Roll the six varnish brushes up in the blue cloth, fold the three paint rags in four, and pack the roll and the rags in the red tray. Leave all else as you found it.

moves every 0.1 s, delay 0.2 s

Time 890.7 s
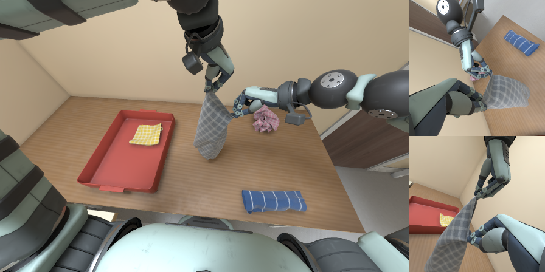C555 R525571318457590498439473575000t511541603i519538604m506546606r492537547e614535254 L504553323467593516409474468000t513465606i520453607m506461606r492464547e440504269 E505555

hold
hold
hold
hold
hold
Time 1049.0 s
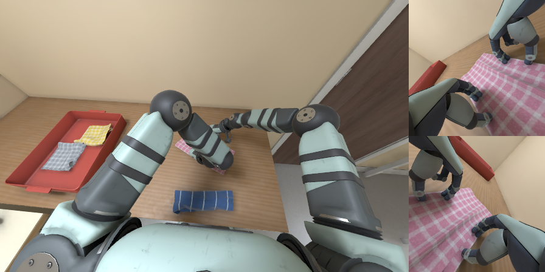C555 R510655351493599490410499544034t512516604i520562606m506562605r492534555e567562302 L494655326507599510574502433034t513484605i520437606m505437605r492466555e481553303 E505555

L500502500499500500500
L499502500499500499500
Rt501501500 Lt500499500
Rm500500501 Lt500499499
Lm501499501
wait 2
Rm500501500
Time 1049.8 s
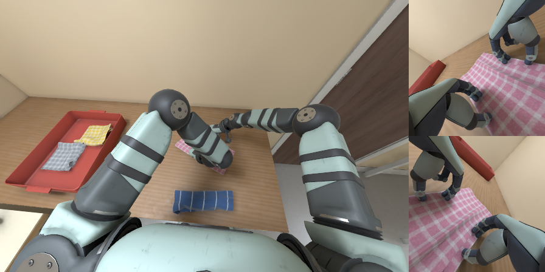C555 R510655351493599490410498544034t513516604i520562606m505562605r492534555e567562302 L493655326507599509574501433033t513484604i520437606m505438605r492466555e481552303 E505555

R500503498500500500500 L501502499
Rm501501500 Lm500498502
L500502499t500500501
Lm499498502
Rm500501501
Lm500497501
Rt500503500i500496500m500497500 Lt500496500i500505500m500503500
R499504498t500505500i500494500m500495500 Lt500494500i500506500m500505500
Ri500494500m500495500 Li500506500
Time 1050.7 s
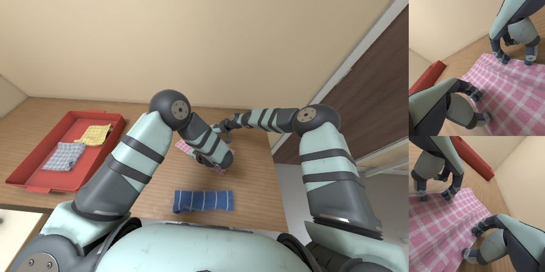C555 R510655351493599490410498544034t513516604i520562606m506562605r492534555e567562302 L493655326507599510574502433033t512483605i520438606m505438605r492466555e481553303 E505555

Ri500494500m500495500 Lt500494500i500507500m500505500
Rt500504500i500494500m500495500 L500503499t500495500i500506500m500505500
Rt500504500i500494500m500495500 Lt500494499i500507499m500505500
Rt500505500i500493499m500495500 Lt500494499i500507499m500505500
R500503499t500505500i500493499m500495500 Lt500494500i500506500m500505500
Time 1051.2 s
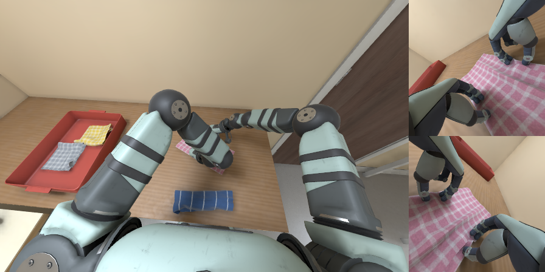C555 R510655351493599490410498544022t513520605i520554606m506555605r492534555e567562302 L494655326507599510574501433019t513478605i520448606m505445605r492466555e481553303 E505555

Rt500505500i500494500m500495500 Lt500495500i500505500m500505500
Rt499505500i500495500m500495500 Lt500495500i500505500m500504500
R500504498t499506500i500495500m499495500 Lt500493499i500506499m500505500
Rt499506500i500494499m499495500 Li500505499
Rt500507500i500494499m500495500 Lt499493500i500505499m500505501
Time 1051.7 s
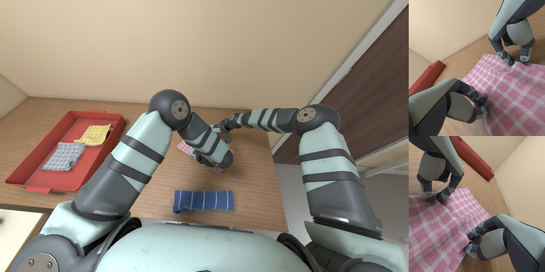C555 R510655351493599490410498544009t513525605i520545606m506548605r492534555e567562302 L494655326507599510574501433007t513472605i520456606m506451605r492466555e481553303 E505555

Rt500507500m500495500 Lm500499500
R501504499t500507499m500495500 L500504498t500495498i499502499m499502499
R501504499t500503499m500494500 L500504498t501485495i497507497m499507497r500500499
Rt500509497i499497498m500497498 Lt501479491i496511495m499512496r500500497
Rt501517494i497493497m499495496r500500498 Lt502476490i496512495m499511496
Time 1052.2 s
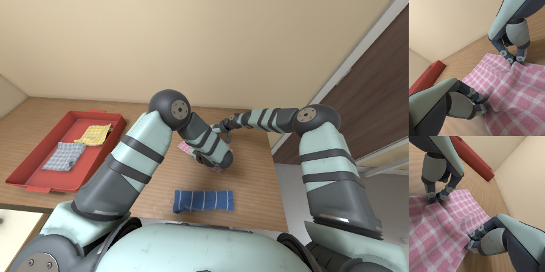C555 R510655351493599490410498544000t513530606i520539605m505542606r492534555e567562303 L494655326507599510574501433001t513469605i521458605m505453605r492466555e481553303 E505555

Rt502524491i496491496m498493495
R500503499t502524490i496491496m499493496r500500497 L500503498r500500498
Rm500495497 Lr500500498
Rr500500498 Lr500500498
R500503499r500500498 Lr500500498
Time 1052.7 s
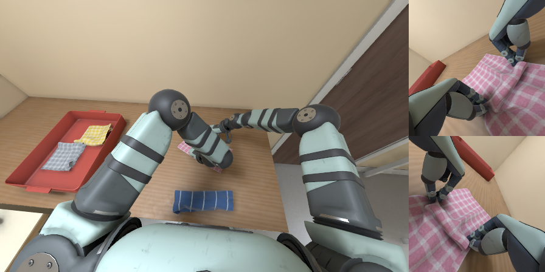C555 R510655351493599490410498544000t511535604i519539604m503536602r492534553e567562302 L494655326507599510574501433000t513469605i521460605m504456605r492466551e481552303 E505555

Ri497490495r500500498 Lr500500498
R500503499r500500498 Lr500499498
Rr500500498
R500504499r500501498 Lr500499499
Rt503518492r500501498 Lr500499499
hold
Rr500501499
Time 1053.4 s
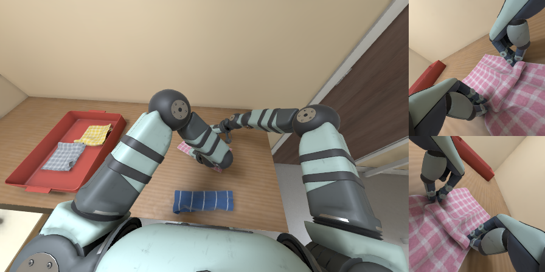C555 R510655351493599490410498544000t512537603i520540605m503537602r492535548e567563302 L494655326507599510574501433000t513469605i521460605m504456605r492465548e481552303 E505555

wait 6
R499503498
hold
hold
hold
R500501499 L499501498
R500498499 L499499498
R500495498 L500496498
R499492498 L500493498
R499490498t503513494 L499491499
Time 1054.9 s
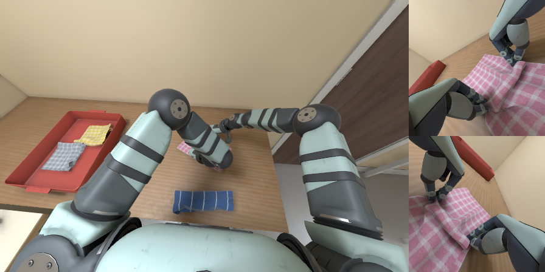C555 R510655351493599490410498544000t512539603i520540605m503537603r492536547e568562302 L494654325507599509574501433000t513469605i521460605m504456605r492464547e481552302 E505555

R499490499 L499491499
R499491499 L499492499
R500492499 L499493499
R500493499 L500493499
R499493499 L500494499
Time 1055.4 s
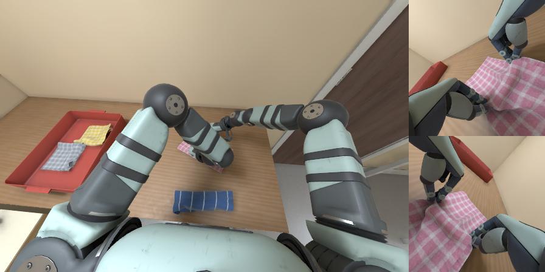C555 R510650350493599490410498544000t512541602i520540605m503538603r492536547e568558301 L494650325507599509574501433000t512469605i521460605m504456605r492464547e480549302 E505555

L499496499
hold
hold
hold
hold
hold
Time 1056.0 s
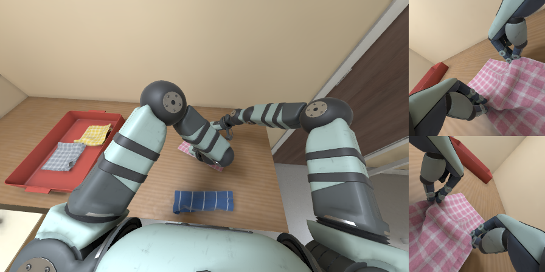C555 R510648350493599490410498544000t512541602i520540605m503538603r492536547e569557301 L494648325507599509574501433000t512469605i521460605m504456605r492464547e479547301 E505555

R499499498
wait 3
R500499500 L499499499
R500498500 L499498499
R500497500 L500497499
R500497500 L500497499
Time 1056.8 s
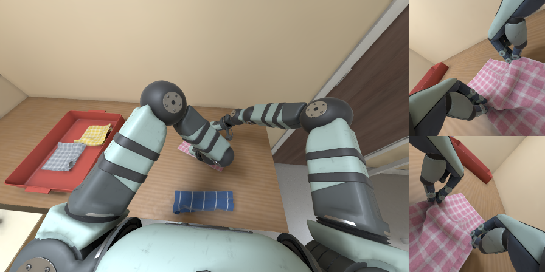C555 R510648350493599490410498544000t512541602i520540605m503538603r492536547e569556301 L494648325507599509574501433000t512469605i521460605m504456605r492464547e479547301 E505555

R500497500 L499497499
R500497500 L499497499
R500497500 L500497499
R501497500 L500498499
hold
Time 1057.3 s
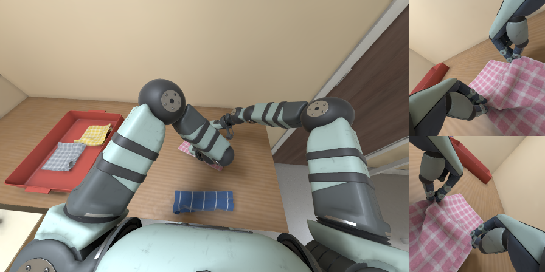C555 R510647351493599490410498544000t512541602i520540605m503538603r492536547e569556300 L494647325507599509574501433000t512469605i521460605m504456605r492464547e479546301 E505555

L499499499
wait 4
R499499499
hold
hold
R499494499 L500494499
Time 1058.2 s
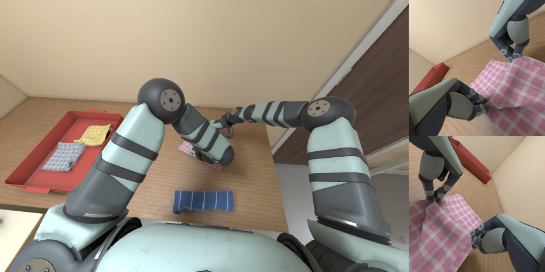C555 R511646351493599490410498544000t512541602i520540605m503538603r492536547e569555300 L494646325507599509574501433000t512469605i521460605m504456605r492464547e479545301 E505555

R499489499 L500489499
R500485498 L499485499
R500484498 L499484499
R499483499 L499483499e497486494
R499483499 L499483499e500482490
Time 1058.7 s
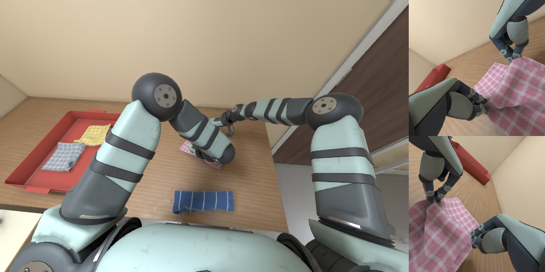C555 R511641351493599490410498544000t512541602i520540605m503538603r492536547e569553300 L494642325507599509574501433000t512469605i521460605m504456605r492464547e477542300 E505555

R499482498 L499482499e500483490
R500481498 L500482499e496486493
R500481499 L500482498e494489495
R499483499 L499482499
R499483499 L499483499
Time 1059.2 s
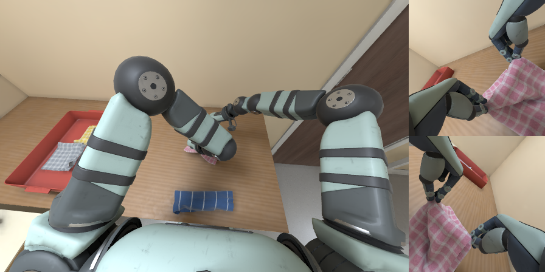C555 R511632351493599490410498544000t512541602i520540605m503538603r492536547e570546297 L494632325507599509574501433000t512469605i521460605m504456605r492464547e476533296 E505555

R499484499 L499485499
R499485498 L500486499
R499487498 L499487499e499490492
L499492499
hold
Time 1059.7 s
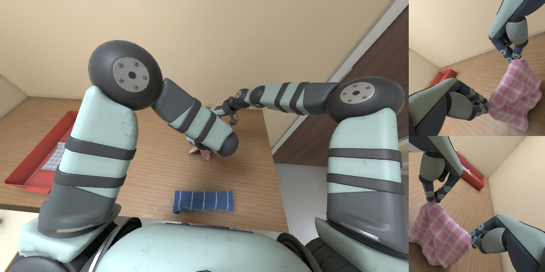C555 R511623351493599490410498544000t512541602i520540605m503538603r492536547e571541295 L494624325507599509574501433000t512469605i521460605m504456605r492464547e473527293 E505555

hold
hold
R499499499
hold
R499498499
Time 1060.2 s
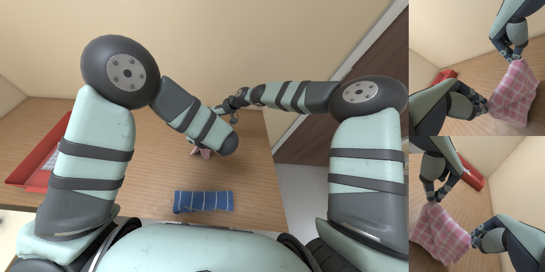C555 R511622351493599490410498544000t512541602i520540605m503538603r492536547e571540294 L494622325507599509574501433000t512469605i521460605m504456605r492464547e473525291 E505555

hold
hold
hold
hold
hold
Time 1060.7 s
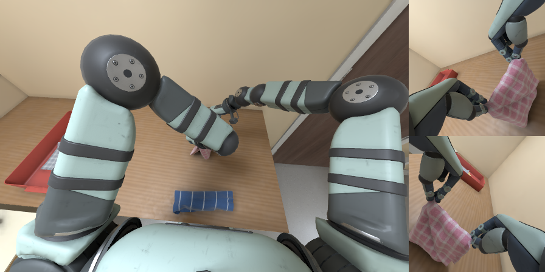C555 R510622351493599490410498544000t512541602i520540605m503538603r492536547e571540295 L494622325507599509574501433000t512469605i521460605m504456605r492464547e473525291 E505555

hold
hold
R500491497500502500500 L498491499500503500500
R501482495500504500500 L496482498500505500500
R501478494500505499500 L495478497500506500500
R500479493500506499500 L495478497500507499500
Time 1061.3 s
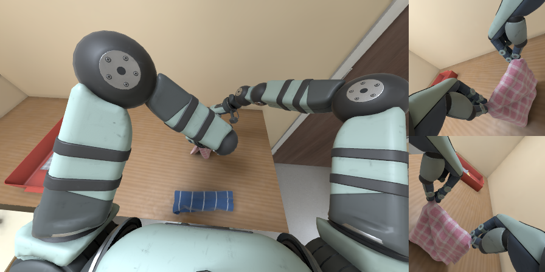C555 R510620350492599490411498546000t512541602i520540605m503538603r492536547e571539293 L493620325507599509572501431000t512469605i521460605m504456605r492464547e472524290 E505555

R500480493500506499500 L494480498500507499500
R500481492499506499500 L494482499500508500500
R499483491499507499500 L493484498500509499500
R499486489500510498500t503508496i497493497 L492485497500511498500
R498487488500512498500e502488490 L491486496500512498500
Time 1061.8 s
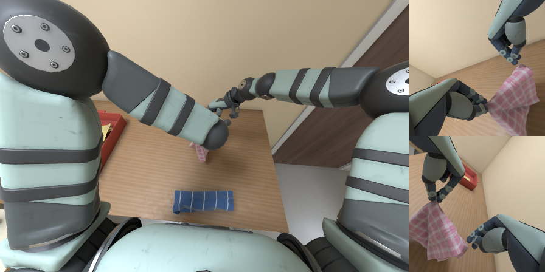C555 R511609347493599490417500556000t512545601i519536603m503537602r492536547e573530288 L491609325509599508562500422000t512469605i521460605m504456605r492464547e463515286 E505555

R497487486499513498500 L489487496499513498500
R498488484499513498500t502505497i497498498m501498499 L489488497499514498500
R497489483499514497500 L488489496500514498500
R497490482499514497500t502507497i497496498 L488490495500514498500
R496490480499514498500t501501500i499497498m501501500r500501498 L488490495499514498500
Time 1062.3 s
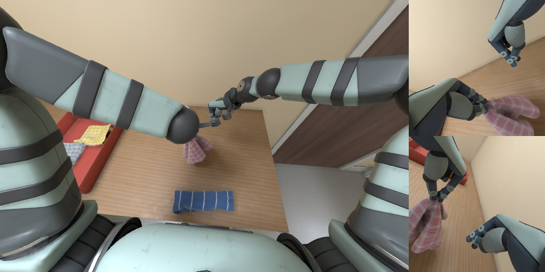C555 R510602340494599490433503574000t513545600i520538604m504536602r492536547e574522281 L486602323515599504541497409000t512469605i521460605m504456605r492464547e446510282 E505555

R496491480500515498500t500494503i501501500m501506504 L489491495499514497500
R497493480499515497500r500500501 L489493495499515497500
R496494480499514497500t499494503i501502500m500506505r500499503 L490495496499515498500
R496495481499514497500t498493502i502502500m500507505r500498504 L492495497499515498500
R497496481498515497500r500499504 L494496496498514497500e465518497
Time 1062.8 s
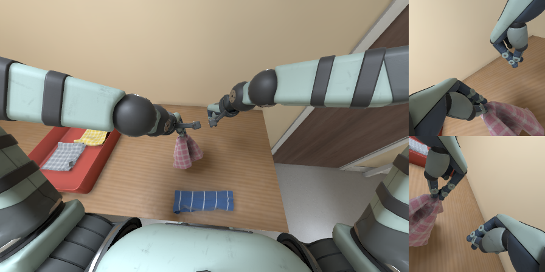C555 R509598330496599490456507590000t513543602i520539605m504534600r492536547e569513274 L480598321519598497514494401000t512469605i521460605m504456605r492464547e424512278 E505555

R497497481497515498500t498492502i502503501r500499504 L494496496498514497500e467520497
R496497482497514498500t497494502i502502501m499507505r500499503 L495497496497514498500e471519496
R495498482497513497500 L495497496497514498500
R496498482497513497500t496494501r500500501 L496497496497514498500
R496498482497513498500t496493501 L497497497497513498500
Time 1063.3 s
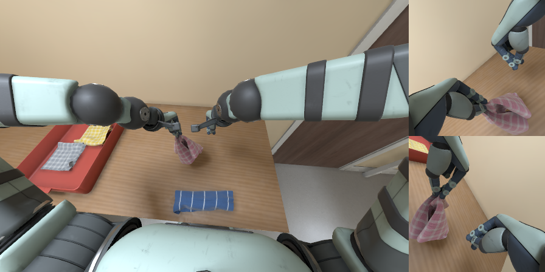C555 R507596320498599487482512598000t513543602i522540605m504534601r492534552e561507267 L476596319522597487487490401000t511467605i521461605m504458605r492464547e406521275 E505555

R495498482497513498500 L497498497498512498500
R495498483497513498500t496495501m499506503 L497498497498512497500
R495498484498512498500r500500499 L497498496497512498500
R495499484498511497500r500500498e489501502 L498498496497512498500
R495499485497511498500e492504507 L499499497498511498500
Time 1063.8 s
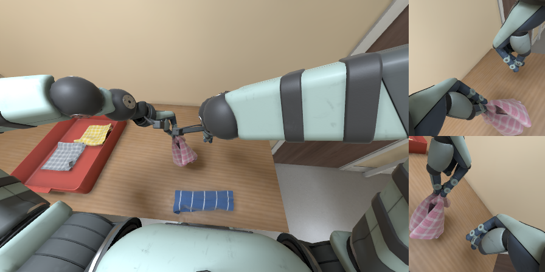C555 R504595311498598482508518598000t513543601i522540605m504534602r492534553e551504262 L474595318523595477463487408000t511467605i521461605m504458605r492464547e396529272 E505555

R496499486497510498500t496494502e491502504 L500499498498510498500
R496499486498509498500 L501499498498510498500
R496499487498509498500i501502500 L500499497498509499500
R498500491 L500499497499505499500
R500500496500502500500t495494501
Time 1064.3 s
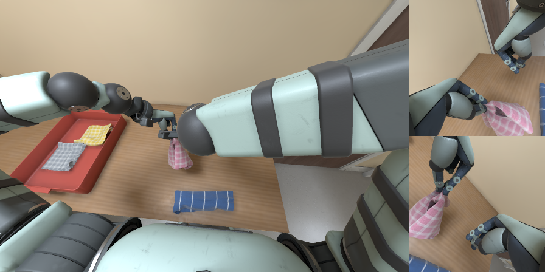C555 R501595304499598478527521594000t513543601i522540605m504534602r492534551e545505262 L473595317520593469444485418000t511467605i521461605m504458605r492464547e393534272 E505555

Ri502502501
Rm500505503
hold
hold
R502500499t495495502
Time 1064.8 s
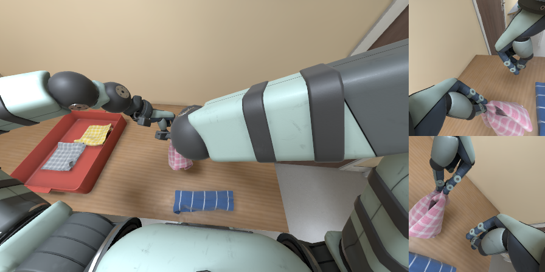C555 R500595302498597478531522593000t513542600i523542605m504534602r492534551e544505262 L473595316520592467442485420000t511467605i521461605m504458605r492464547e392534272 E505555

L502499498
hold
hold
L501500499
hold
